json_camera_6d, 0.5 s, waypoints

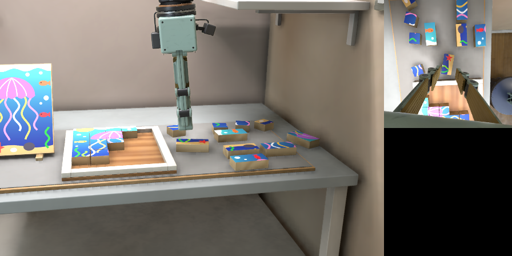R -18 -29 1138, 7 95 31, 3 31 -95, 51. Base. Camera 1164, 2 -95 -31
{"arm": {"position": [-0.018, -0.029, 1.138], "rotation": [0.997, -0.080, 0.010, 0.035, 0.310, -0.950], "gripper": 0.051}, "base": [0.000, 0.000, 0.000]}

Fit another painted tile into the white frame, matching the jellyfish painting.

{"arm": {"position": [0.005, -0.003, 1.150], "rotation": [0.988, -0.151, -0.041, 0.009, 0.312, -0.950], "gripper": 0.051}, "base": [0.000, 0.000, 0.000]}
